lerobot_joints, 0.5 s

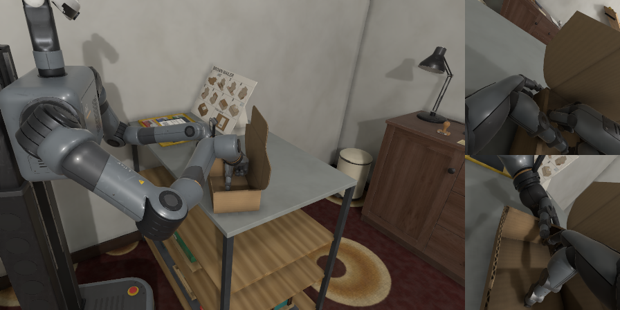R joints 48 37 -60 103 49 -54 17, 563 37 845, 3 3 -100, 59 81 4, 73, tips 17 -13 122, 29 108 123, 6 44 75, -13 40 67. L joints 7 30 -19 110 52 -45 76, 590 91 871, 10 -95 -30, -90 -22 38, 76, tips 27 18 120, 29 -105 124, 6 -43 75, -13 -41 67. Torso joints 620. Base. Camera 306 -894 1447, 23 86 -46, 97 -23 5
{"right_j1.pos": 47.7, "right_j2.pos": 37.3, "right_j3.pos": -59.9, "right_j4.pos": 103.5, "right_j5.pos": 48.7, "right_j6.pos": -54.4, "right_j7.pos": 17.2, "right_grip.pos": 76, "right_thumb_x.pos": 16.7, "right_thumb_y.pos": -13.2, "right_thumb_z.pos": 121.8, "right_index_x.pos": 29.3, "right_index_y.pos": 108.0, "right_index_z.pos": 122.7, "right_middle_x.pos": 5.6, "right_middle_y.pos": 43.9, "right_middle_z.pos": 75.3, "right_ring_x.pos": -13.1, "right_ring_y.pos": 40.3, "right_ring_z.pos": 66.8, "left_j1.pos": 7.4, "left_j2.pos": 29.9, "left_j3.pos": -19.3, "left_j4.pos": 109.9, "left_j5.pos": 51.7, "left_j6.pos": -45.2, "left_j7.pos": 75.8, "left_grip.pos": 79, "left_thumb_x.pos": 27.0, "left_thumb_y.pos": 18.1, "left_thumb_z.pos": 120.2, "left_index_x.pos": 29.0, "left_index_y.pos": -105.1, "left_index_z.pos": 123.8, "left_middle_x.pos": 5.6, "left_middle_y.pos": -43.0, "left_middle_z.pos": 74.5, "left_ring_x.pos": -13.1, "left_ring_y.pos": -40.6, "left_ring_z.pos": 67.2, "t1.pos": 620.2, "forward.pos": 0.0, "left.pos": 0.0, "turn_left.pos": 0.0}

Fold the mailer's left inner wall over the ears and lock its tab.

{"right_j1.pos": 48.1, "right_j2.pos": 37.1, "right_j3.pos": -59.6, "right_j4.pos": 103.1, "right_j5.pos": 49.6, "right_j6.pos": -53.7, "right_j7.pos": 16.4, "right_grip.pos": 83, "right_thumb_x.pos": 16.5, "right_thumb_y.pos": -13.3, "right_thumb_z.pos": 122.2, "right_index_x.pos": 30.3, "right_index_y.pos": 121.6, "right_index_z.pos": 115.7, "right_middle_x.pos": 5.6, "right_middle_y.pos": 43.9, "right_middle_z.pos": 75.4, "right_ring_x.pos": -13.2, "right_ring_y.pos": 40.2, "right_ring_z.pos": 66.6, "left_j1.pos": 6.9, "left_j2.pos": 28.9, "left_j3.pos": -20.4, "left_j4.pos": 108.1, "left_j5.pos": 52.0, "left_j6.pos": -42.7, "left_j7.pos": 73.4, "left_grip.pos": 61, "left_thumb_x.pos": 4.9, "left_thumb_y.pos": 3.8, "left_thumb_z.pos": 122.7, "left_index_x.pos": 28.9, "left_index_y.pos": -104.5, "left_index_z.pos": 123.9, "left_middle_x.pos": 5.6, "left_middle_y.pos": -43.8, "left_middle_z.pos": 79.2, "left_ring_x.pos": -13.1, "left_ring_y.pos": -40.7, "left_ring_z.pos": 67.2, "t1.pos": 619.2, "forward.pos": 0.0, "left.pos": 0.0, "turn_left.pos": 0.0}
